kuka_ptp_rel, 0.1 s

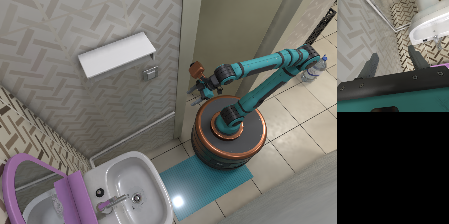R joints 7 -38 123 -7 51 9, 416 -71 1072, 68 -17 -72, 24 97 0, 70. Camera 829 424 2103, -22 -41 -88, -88 47 0

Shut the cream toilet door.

PTP_REL {A1 2.93, A2 -1.80, A3 0.37, A4 0.28, A5 1.52, A6 -0.31}
